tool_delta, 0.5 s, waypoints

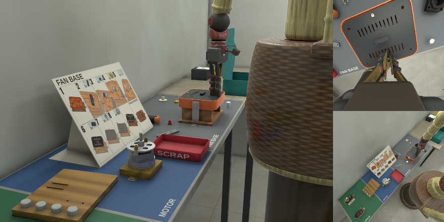R 207 296 1360, 0 100 -1, 59 0 80, 7. Base. Camera 414, 0 27 96, 100 0 0

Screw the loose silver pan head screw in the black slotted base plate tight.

R500505501500500590493 B500500500
